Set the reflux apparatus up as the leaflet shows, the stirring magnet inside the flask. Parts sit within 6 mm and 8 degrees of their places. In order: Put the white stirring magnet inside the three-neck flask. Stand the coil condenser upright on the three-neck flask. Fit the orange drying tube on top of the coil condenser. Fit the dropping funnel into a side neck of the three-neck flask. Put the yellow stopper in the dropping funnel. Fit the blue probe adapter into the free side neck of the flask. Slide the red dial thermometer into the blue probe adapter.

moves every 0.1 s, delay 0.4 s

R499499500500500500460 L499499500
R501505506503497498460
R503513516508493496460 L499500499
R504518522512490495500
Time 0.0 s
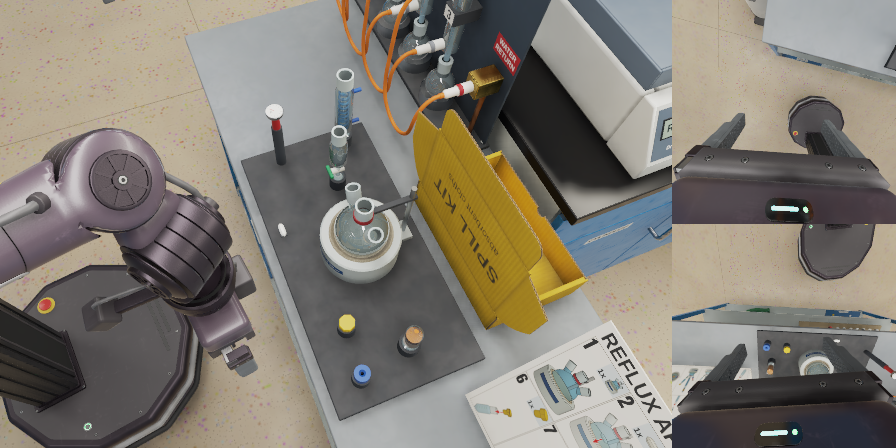C563 R468649290500600500450500587110e406566246 L389669461500600500550500413110e317576451

R505521525513489493460
R505522527513489491460
R505521528512489490460
R504521529511489489500
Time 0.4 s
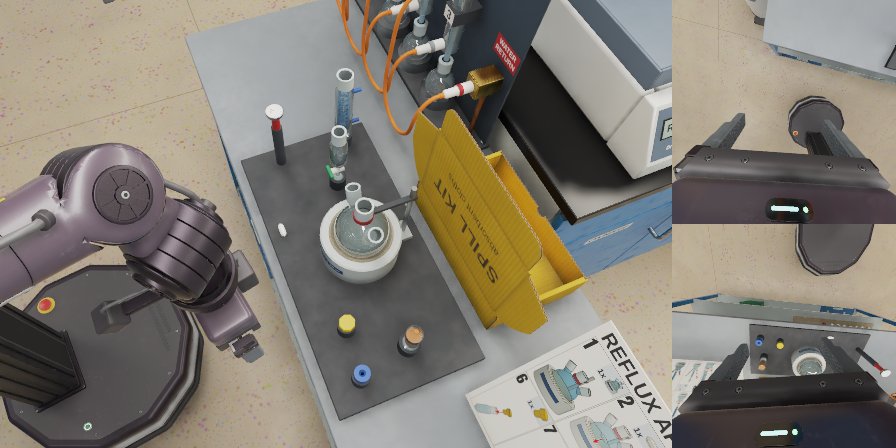C563 R469653295503600508444495583096e407569244 L389669461500600500550500413110e317576451

R504522529511489488500
R504522530510490487500
R504522529509491486500e510521495
R503523529508492485500
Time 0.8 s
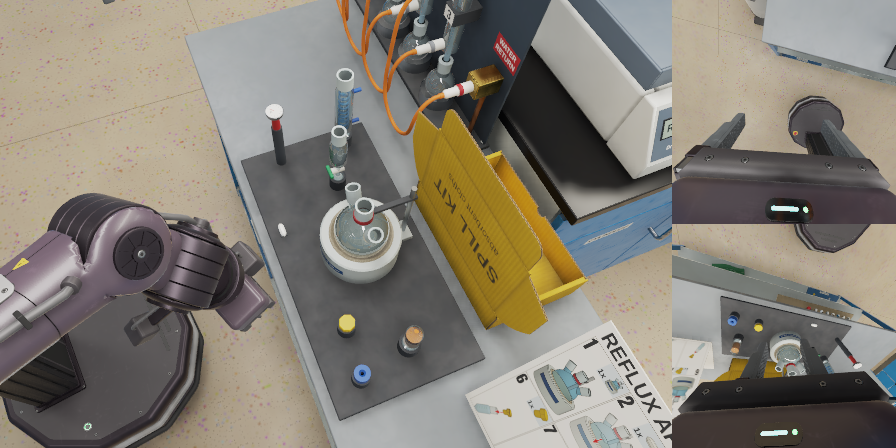C563 R472663307514595527430490570039e410581235 L389669460500600500550500413110e318576451

R503523529507493483500
R503522529505494482500
R502522528503495482500
R502521526501497481500
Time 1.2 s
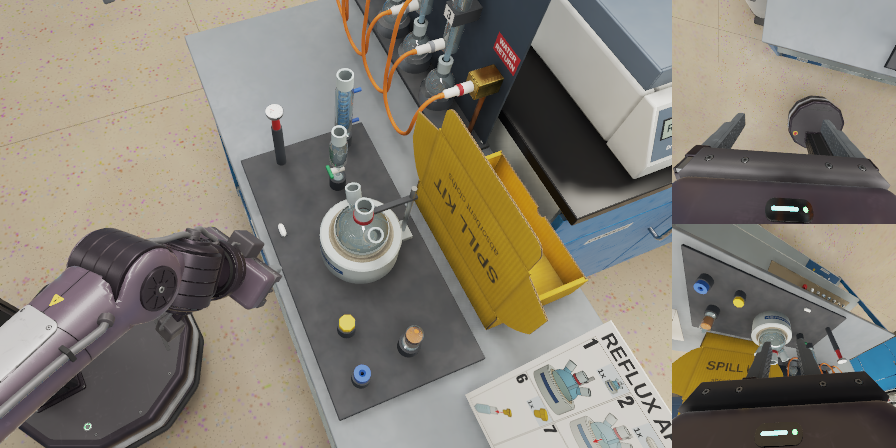C563 R475673320527586543418497558035e413591231 L389669460500600500550500413110e318576451

R502520524499499481500
R502519523496500481500e498588506
R502518522494500482500e494576514
R501516522492501483500e494562519
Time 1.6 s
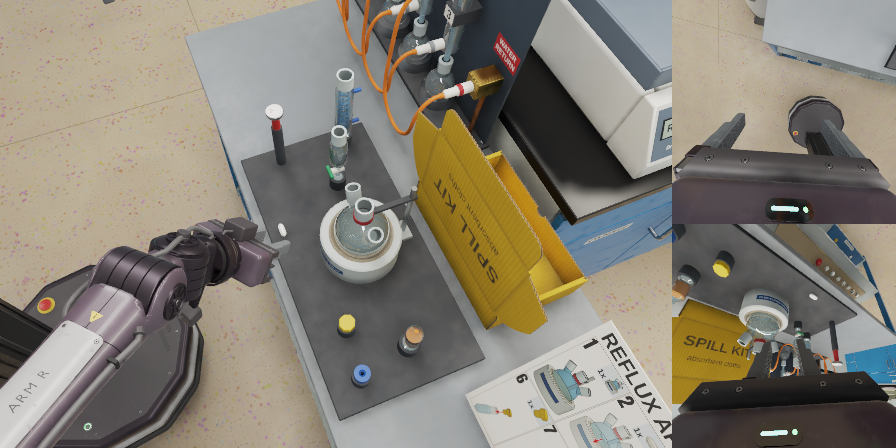C563 R477683334545573551415516551035e420606230 L389669461500600500550500413110e318576451

R501515520490503484500e497550523
R501514517489503487500e502539526
R501513515487503489500
R501512513485503491500
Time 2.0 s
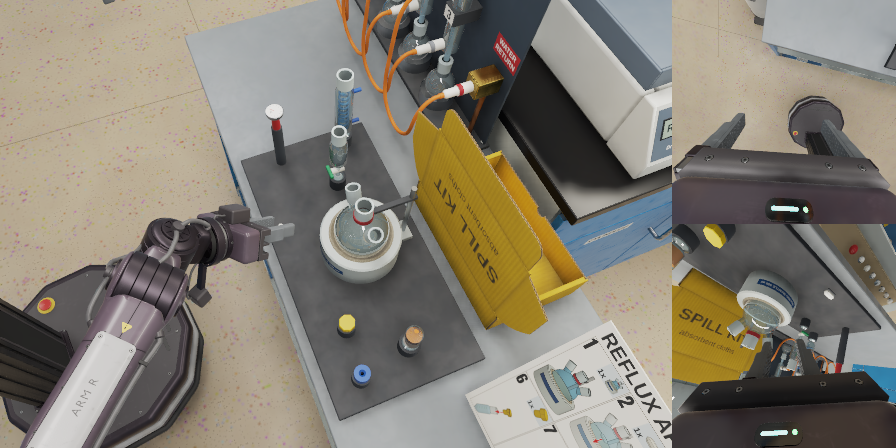C563 R479692344563562547423542548035e420641233 L389669460500600500550500413110e317576451

R501512511482502495500
R500511509481501498500
R499510508482500502500
R499509507483498506500
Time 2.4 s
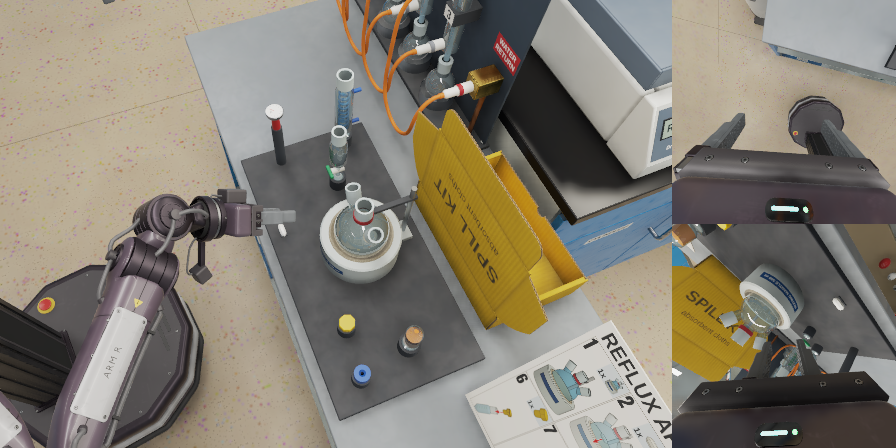C563 R479698352576557532435564541035e421658244 L389669461500600500550500413110e318576451

R498510504484496509500
R498508502486495511500
R498508501488494513500
R498508501490494514500
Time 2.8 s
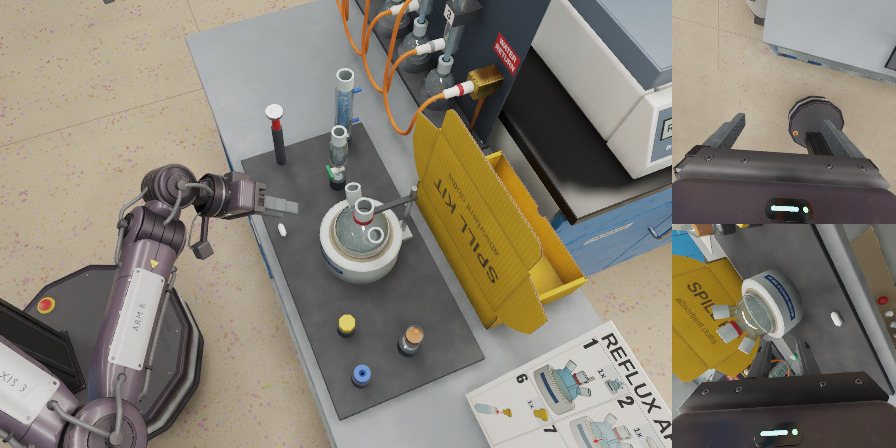C563 R480703357575564515434572522035e430663258 L389669461500600500550500413110e317576451

R498507500491493514500
R498506500492492514500
R497506500493492515500 L499499499
R496506500494492516500
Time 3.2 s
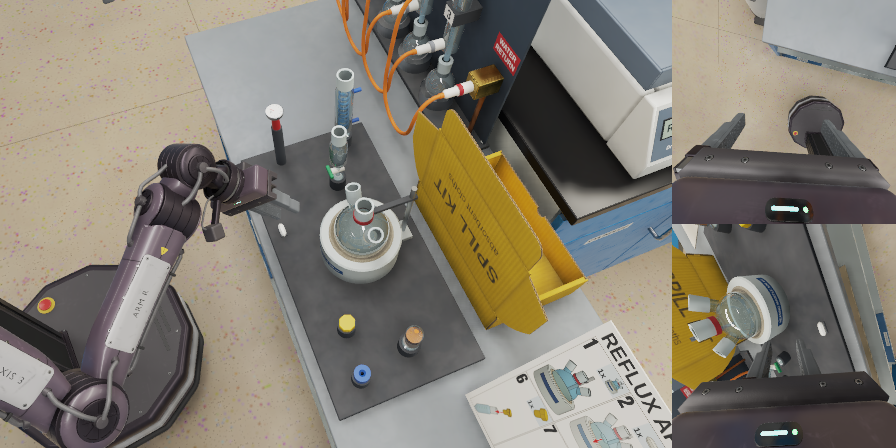C563 R479707358561579506421561502035e417680269 L389669461500600500550500413110e317576451

R496506499495491516500
R497505499496491515500
R496505499496491515500
R496506499497491516500e504494528
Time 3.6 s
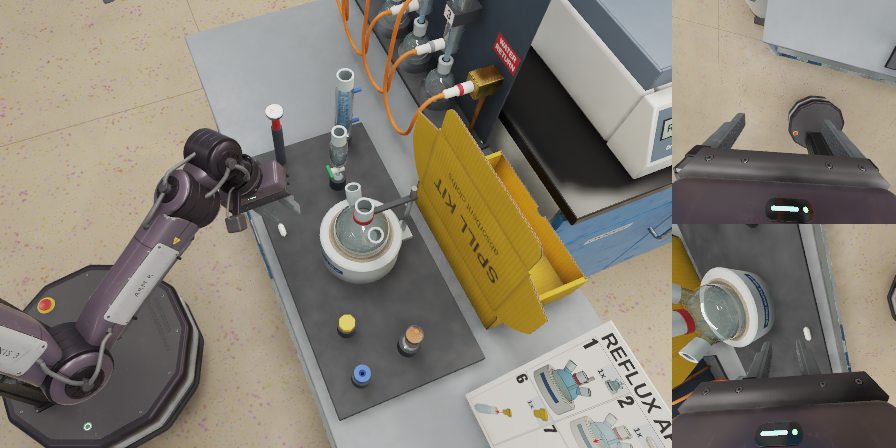C563 R478711358540592503409540486035e405690287 L389669461500600500550500413110e317576451

R496505499498491516500e506493526
R496506499498493513500
R498511499499496507500
R499512498
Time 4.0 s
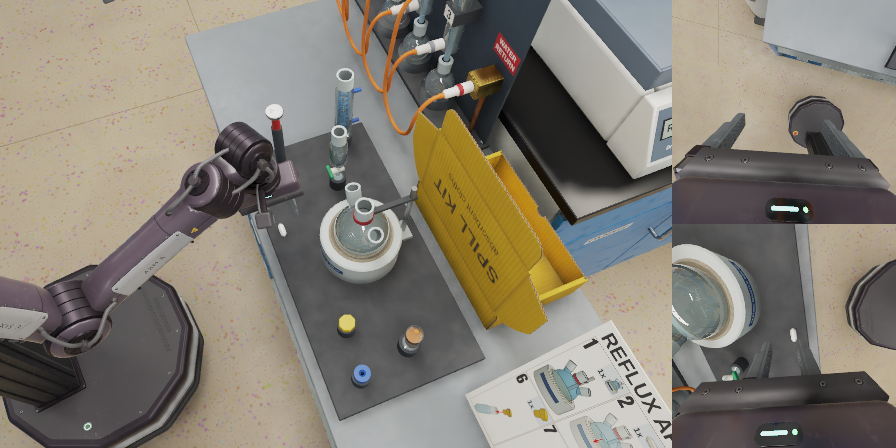C563 R477714359516599501406515471035e401690303 L389669461500600500550500413110e317576451

R499506498
R500501498
hold
hold
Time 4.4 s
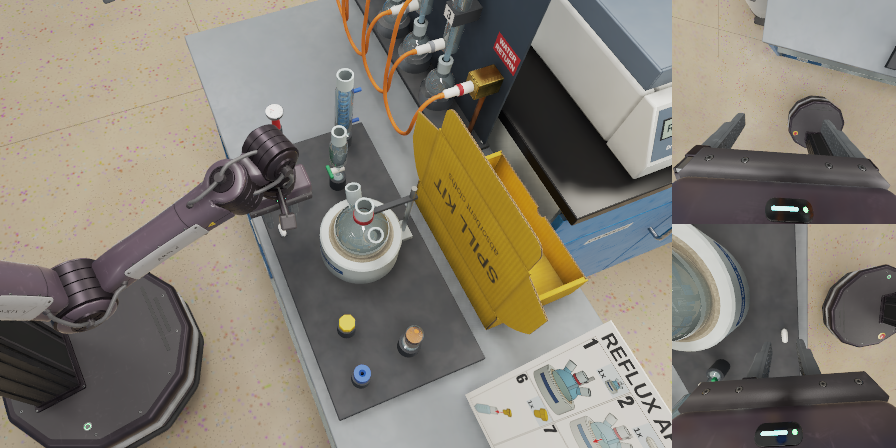C563 R476718359499600500407499462035e403688311 L389669461500600500550500413110e317576451

hold
hold
R499499498
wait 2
R500509499
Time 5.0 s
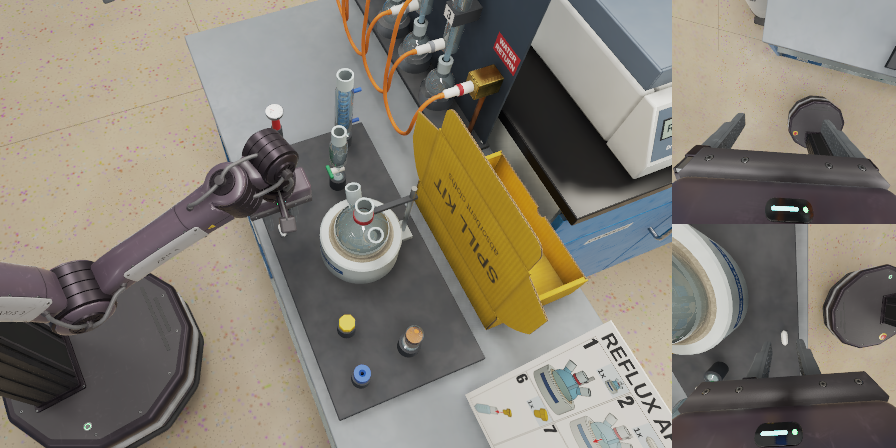C563 R476719359500600500407500462035e402688311 L389669461500600500550500413110e317576451

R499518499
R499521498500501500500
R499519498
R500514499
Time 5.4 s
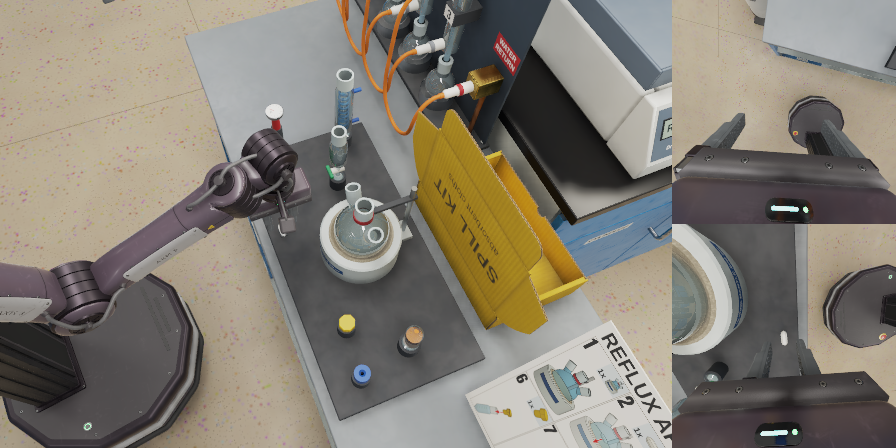C563 R476719358500600500407500462035e402689310 L389669461500600500550500413110e317576451

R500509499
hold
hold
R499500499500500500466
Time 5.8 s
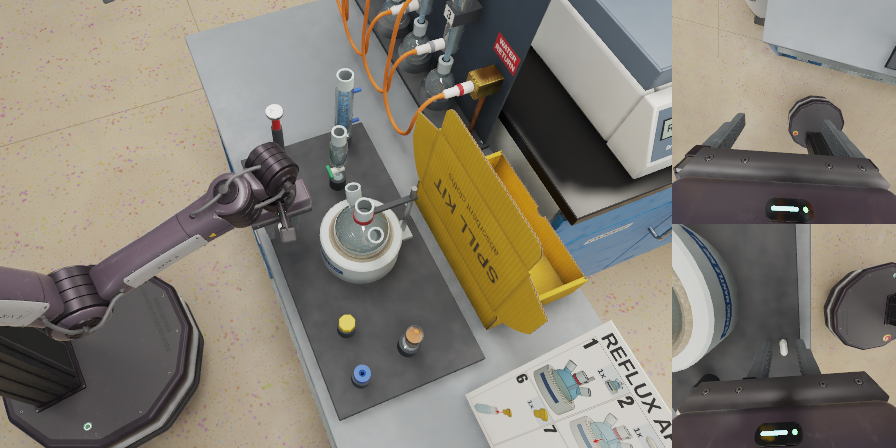C563 R475728358500600500407500463035e401689309 L389669461500600500550500413110e317576451

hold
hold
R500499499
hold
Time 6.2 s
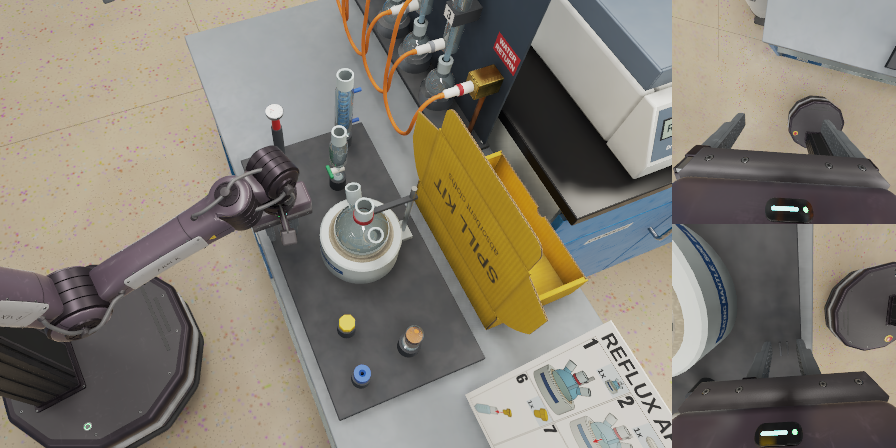C563 R475730358500600500407500463035e401689308 L389669461500600500550500413110e317576451

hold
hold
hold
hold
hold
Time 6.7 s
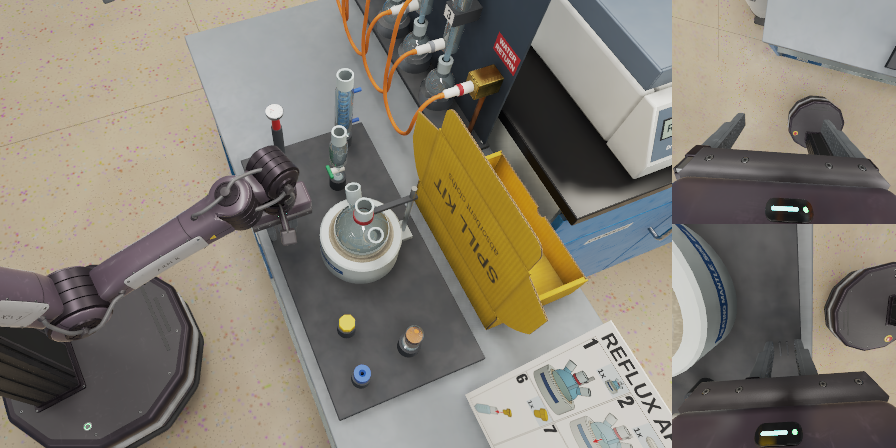C563 R475730358500600500407500463022e401689308 L389669461500600500550500413110e317576451

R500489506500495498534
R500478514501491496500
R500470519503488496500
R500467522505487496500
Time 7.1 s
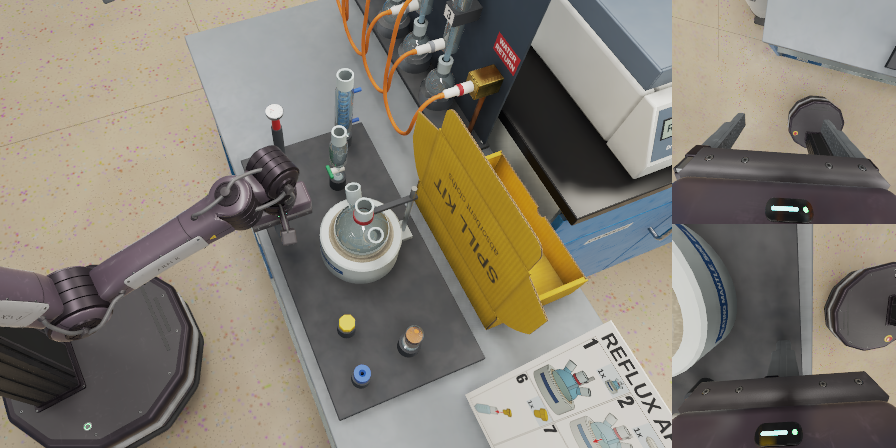C563 R475730358500600500407500463000e401689308 L389669461500600500550500413110e317576451

R500467527507487496500
R500471529506487497500
R499483528502488500500
R499496524498489502500
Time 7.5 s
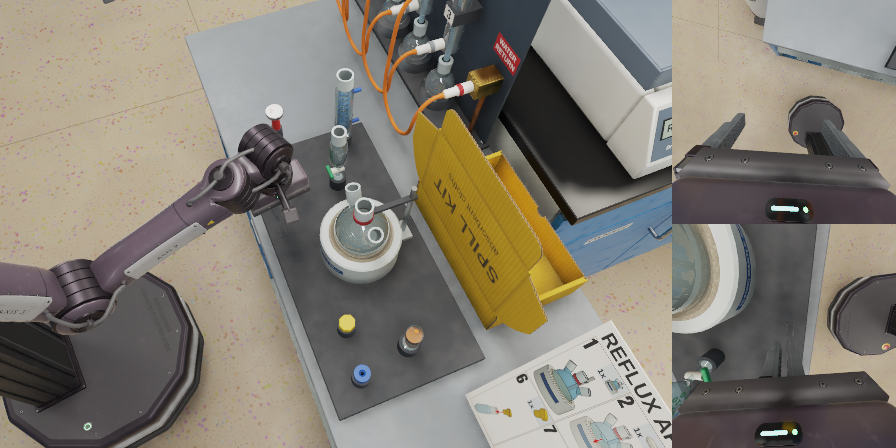C563 R476720365505600503413506450015e402688311 L389669461500600500550500413110e317576451

R499509515494491504500
R498518507491493505500
R498519501494496503500
R499516498
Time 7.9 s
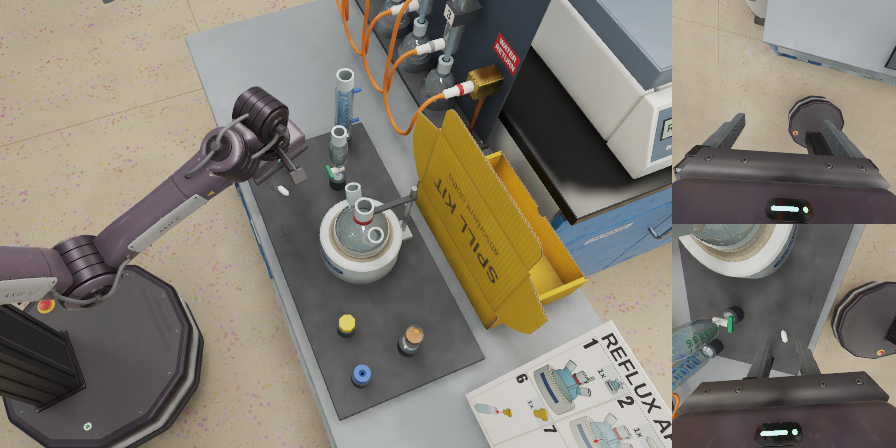C563 R476710378506599509425511435034e404685319 L388669461500600500550500413110e317576451

R499509498
R499502498500500500500
hold
hold
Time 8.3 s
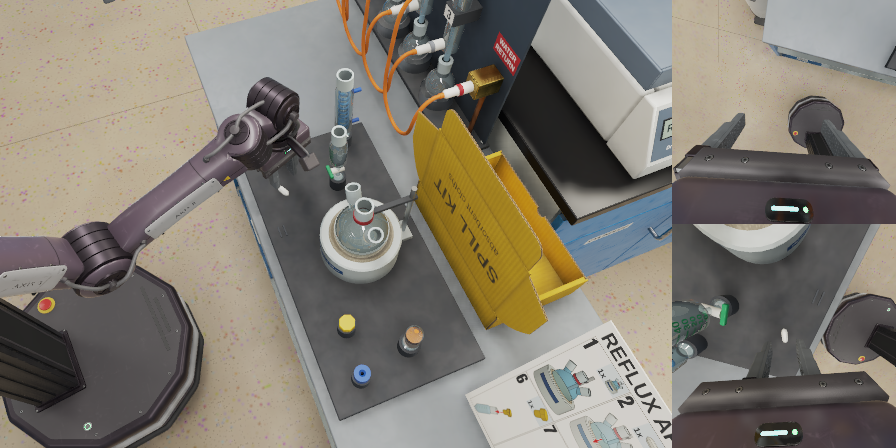C563 R476717381500600500430500428034e409681323 L389669461500600500550500413110e317576451

R500510499
R500519499
R500521498500499500500
R500519498
R499515498
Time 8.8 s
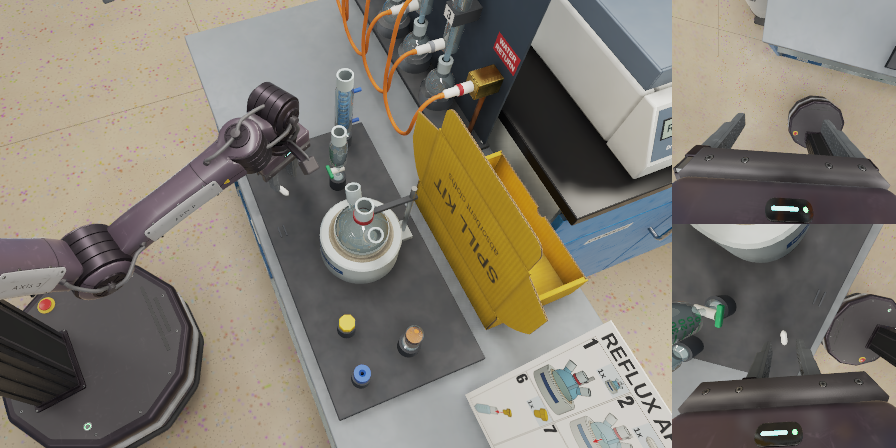C563 R475719381500600500431500428034e409681322 L389669461500600500550500413110e317576451

R499509499
R500503499
R500500499
R500499499500500500466
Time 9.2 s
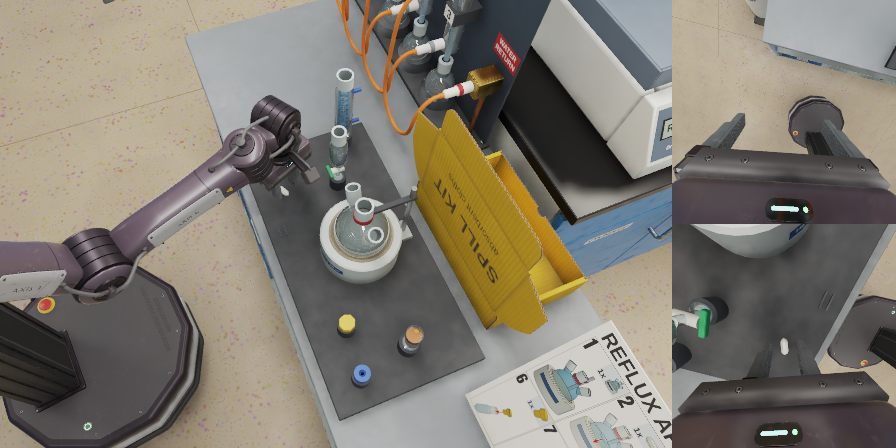C563 R476728381500600500431500427034e409682320 L389669461500600500550500413110e317576451

hold
hold
hold
hold
hold
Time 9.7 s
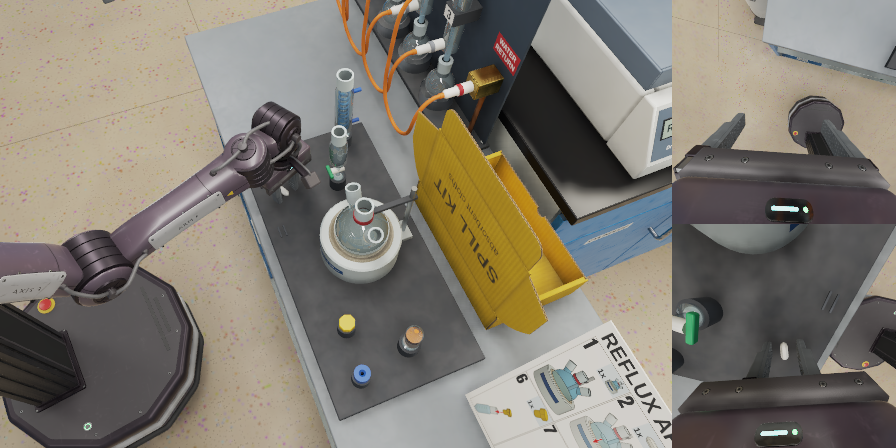C563 R476731381500600500431500427034e410682320 L389669461500600500550500413110e317576451

hold
hold
hold
hold
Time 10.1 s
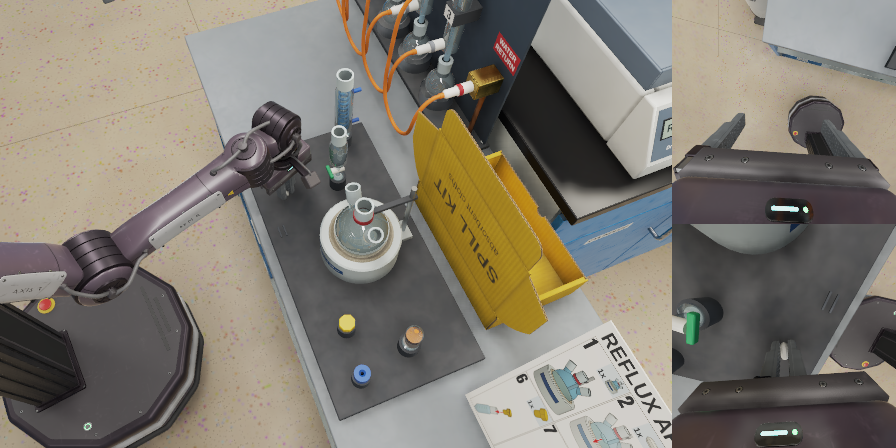C563 R476731381500600500431500427010e410682320 L389669461500600500550500413110e317576451

R500489497500498497500
R502478496500496494500
R506473493499493491500
R510473490498491487500
R511475488497490485500
R512476488497489485500
R513477489497489485500
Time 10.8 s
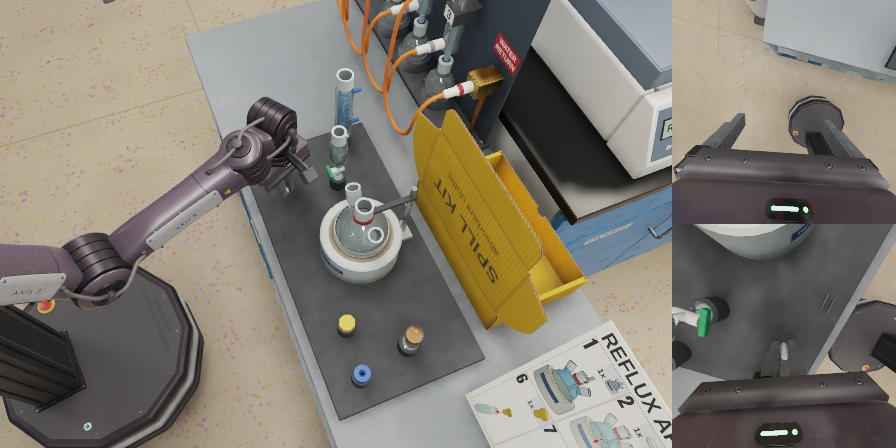C563 R476726381505600500433503425010e409683319 L389669461500600500550500413110e317576451

R513478489498489485500
R514478489498489485500
R514478488498489485500
R514478489498489485500
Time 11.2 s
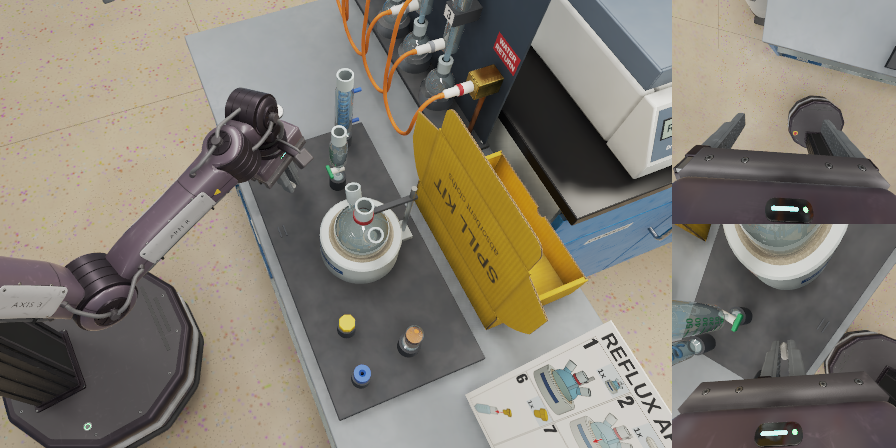C563 R481715376526596497447512416010e412685310 L389669461500600500550500413110e317576451

R514480489497489486500
R515479489497489485500
R515479489498489485500
R514479489498489485500
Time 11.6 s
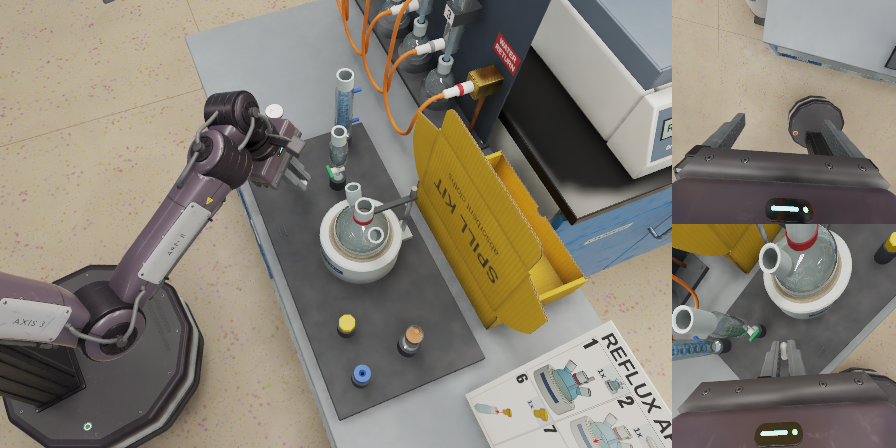C563 R487705372548588500466518408010e417684299 L389669461500600500550500413110e317576451

R514479489498489485500
R515480489498489485500
R515480489498489485500
R515480488498489485500e522452465
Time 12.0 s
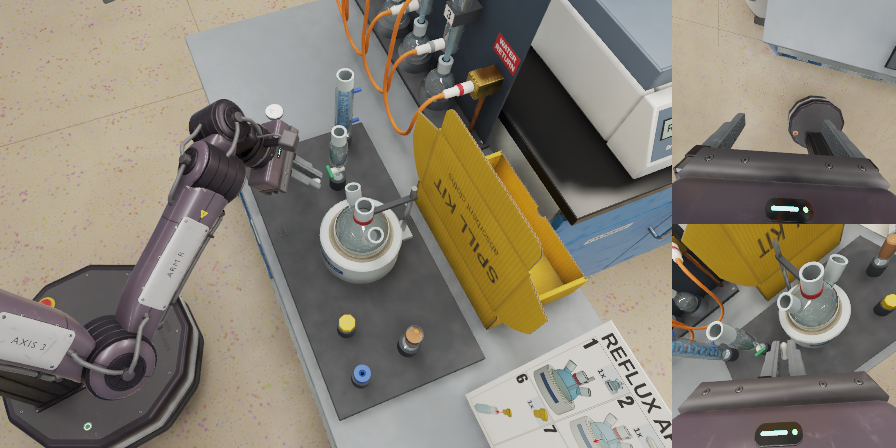C563 R494696367566575506487519403010e425679285 L389669461500600500550500413110e317576451

R516480488498489485500
R516481487497489485500
R517482486497489485500
R518486485498489486500
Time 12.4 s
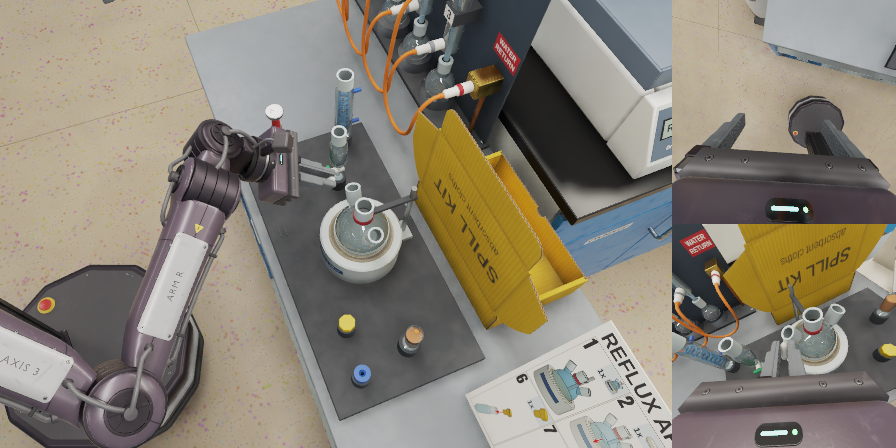C563 R500687363580558515508515401010e436663267 L389669461500600500550500413110e317576451

R518490484498490487500
R513501488499494490500
R507510493500497495500
R502509497
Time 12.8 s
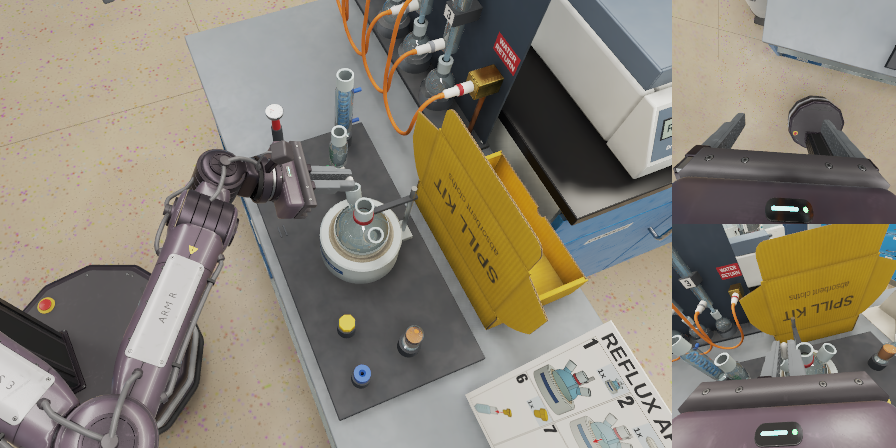C563 R507679357588539527527507404010e441642254 L389669461500600500550500413110e317576451

hold
R498500500
hold
hold
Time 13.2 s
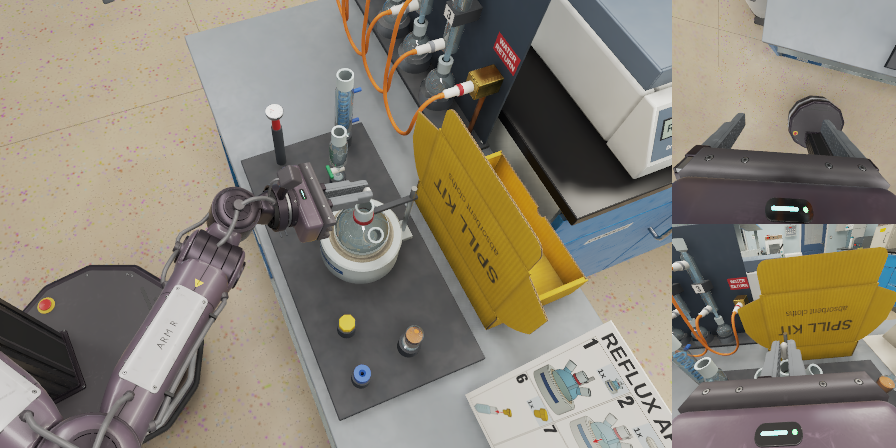C563 R514679352589527536537500407010e439638250 L389669460500600500550500413110e317576451

hold
R499500500
hold
R498499500
